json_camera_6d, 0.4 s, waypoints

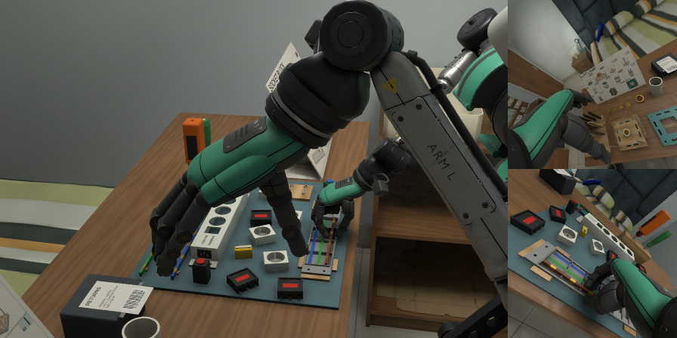R 175 139 1350, -3 89 46, -98 -11 15, 14, tips 15 32 125, 24 60 125, 7 61 125, -10 40 61, -21 40 56. L -18 71 551, 3 89 46, 100 -3 0, 96, tips 15 12 123, 21 -106 124, 4 -106 125, -13 -107 122, -28 -104 102. Base. Camera 775, -3 -89 -45
{"right": {"position": [0.175, 0.139, 1.350], "rotation": [-0.183, 0.451, -0.874, -0.983, -0.112, 0.148], "gripper": 0.014, "thumb": [0.015, 0.032, 0.125], "index": [0.024, 0.060, 0.125], "middle": [0.007, 0.061, 0.125], "ring": [-0.010, 0.040, 0.061], "little": [-0.021, 0.040, 0.056]}, "left": {"position": [-0.018, 0.071, 0.551], "rotation": [-0.010, -0.459, 0.889, 1.000, -0.029, -0.004], "gripper": 0.096, "thumb": [0.015, 0.012, 0.123], "index": [0.021, -0.106, 0.124], "middle": [0.004, -0.106, 0.125], "ring": [-0.013, -0.107, 0.122], "little": [-0.028, -0.104, 0.102]}, "base": [0.000, 0.000, 0.000]}

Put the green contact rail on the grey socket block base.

{"right": {"position": [0.167, 0.126, 1.343], "rotation": [-0.183, 0.451, -0.874, -0.983, -0.113, 0.147], "gripper": 0.013, "thumb": [0.015, 0.032, 0.125], "index": [0.024, 0.060, 0.125], "middle": [0.007, 0.060, 0.125], "ring": [-0.010, 0.040, 0.065], "little": [-0.021, 0.039, 0.060]}, "left": {"position": [-0.018, 0.071, 0.551], "rotation": [-0.010, -0.459, 0.889, 1.000, -0.029, -0.004], "gripper": 0.096, "thumb": [0.015, 0.012, 0.123], "index": [0.021, -0.106, 0.124], "middle": [0.004, -0.106, 0.125], "ring": [-0.013, -0.107, 0.122], "little": [-0.028, -0.104, 0.102]}, "base": [0.000, 0.000, 0.000]}
